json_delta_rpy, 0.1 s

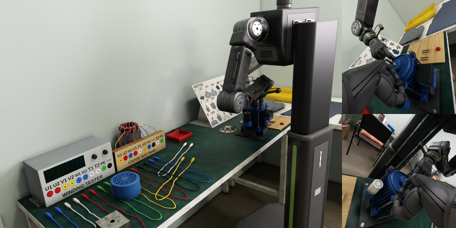R 311 -81 168, -10 5 -99, -91 41 11, 9, tips 15 24 91, 14 55 92, 6 36 62, -8 34 55, -18 32 50. L 199 -10 168, 10 -5 -99, -87 48 -11, 9, tips 15 -24 90, 14 -55 92, 5 -36 62, -8 -34 55, -19 -34 48. Base. Camera -779 1151 627, 81 -50 -29, -55 -83 -8

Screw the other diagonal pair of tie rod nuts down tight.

{"right": {"grip": 0.04, "thumb": {"thumb_x": 0.0, "thumb_y": 2.0, "thumb_z": 0.0}, "index": {"index_x": 1.0, "index_y": -2.0, "index_z": 0.0}}, "left": {"grip": 0.04, "thumb": {"thumb_x": 0.0, "thumb_y": -2.0, "thumb_z": 0.0}, "index": {"index_x": 0.0, "index_y": 0.9, "index_z": 0.0}}}
